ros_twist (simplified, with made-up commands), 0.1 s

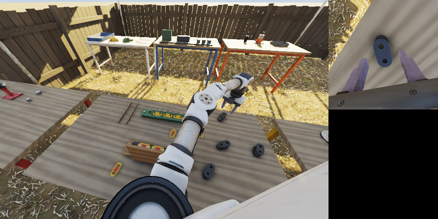R 619 -596 93, 0 -1 -100, -93 -37 0, 57. Base. Camera 247 -25 618, 67 -22 -71, -31 -95 0

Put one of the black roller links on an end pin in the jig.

twist: {linear: {x: 0.006, y: 0.012, z: -0.049}, angular: {x: 0.00, y: 0.00, z: 0.08}}
gripper: {position: 0.057}
cmd_vel: {linear: {x: 0.000, y: 0.000}, angular: {z: 0.00}}
